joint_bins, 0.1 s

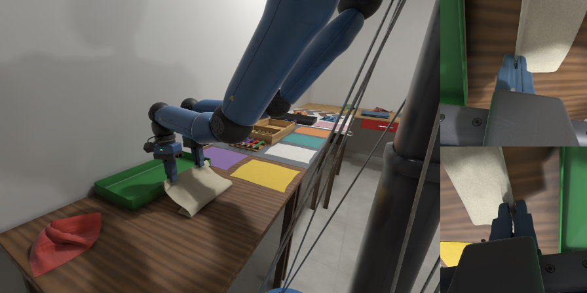R joints -18 26 63 4 -101 -72, 520 -55 92, -21 0 -98, 98 0 -21, 8. L joints -14 23 68 2 -103 -76, 514 102 91, -21 1 -98, -98 0 21, 2. Torso joints 776. Base. Camera -2 626 456, 50 -80 -32, -84 -54 4

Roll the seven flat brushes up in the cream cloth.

129 133 115 128 134 127 20 128 131 120 128 133 128 1 128 128 128 128
